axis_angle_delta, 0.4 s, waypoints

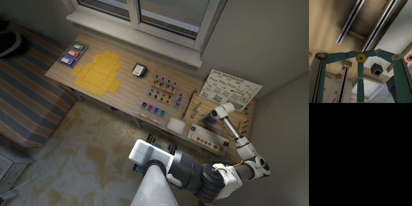R 478 -258 86, -9 14 -99, -99 5 10, 19, tips 0 -15 199, 14 9 199, -14 8 199. Base. Camera 31 14 1254, 32 16 -93, 42 -91 -1

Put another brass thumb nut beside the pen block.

position: -0.1 0.0 0.1; rotation: 0.64 -0.77 0.00 0.3; gripper: 0.5; thumb: 0.0 1.8 -0.6; index: -2.4 -1.5 -1.2; middle: 2.4 -1.5 -1.1
base: -8.4 -0.3 0.2
